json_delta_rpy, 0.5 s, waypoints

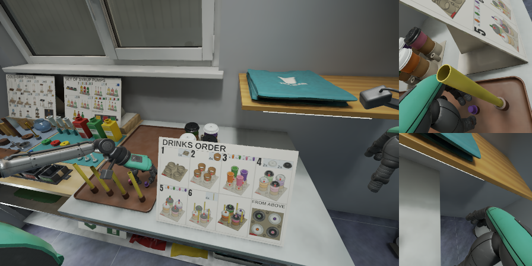R 426 -284 295, 0 0 -100, 89 -46 0, 96, tips 15 -12 123, 21 106 124, 4 106 125, -13 107 122, -28 104 102. L 411 350 46, -5 10 -99, -56 82 11, 26, tips 15 -26 125, 24 -67 125, 6 -67 125, -10 -40 66, -21 -39 60. Base. Camera 124 24 553, 77 23 -59, 27 -96 -2

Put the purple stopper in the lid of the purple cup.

{"right": {"position": {"x": 0.3, "y": 0.0, "z": -0.1}}, "left": {"position": {"x": -0.1, "y": 0.0, "z": -13.2}, "rotation": {"roll": 0.0, "pitch": -0.1, "yaw": 0.0}, "grip": 0.26, "thumb": {"thumb_x": 0.1, "thumb_y": -2.0, "thumb_z": 0.0}, "index": {"index_x": 0.0, "index_y": 1.0, "index_z": 0.0}, "middle": {"middle_x": 0.0, "middle_y": 1.5, "middle_z": 0.0}, "little": {"little_x": 0.2, "little_y": 0.0, "little_z": 0.1}}, "base": {"forward": 0.0, "left": -0.1, "turn_left": 0.0}}
